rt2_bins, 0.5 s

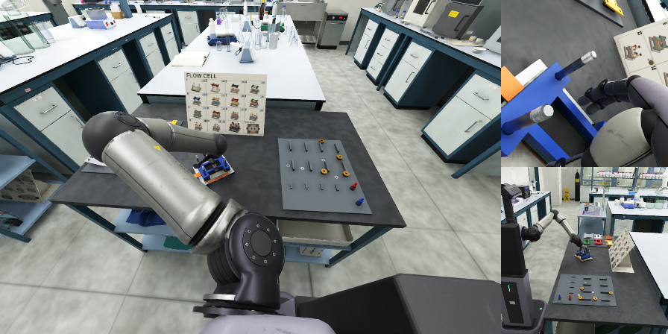R 258 -570 52, -3 -2 -100, 59 -81 0, 64, tips 12 1 105, 20 78 105, 5 77 105, -8 34 55. Base. Head -86 49. Camera 56 -80 605, 5 -66 -75, -100 -7 0

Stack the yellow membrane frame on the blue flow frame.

0 128 128 146 128 128 127 77 128 131 128 128 124 128 128 124 128 128 128 128 128 128 128 128 128
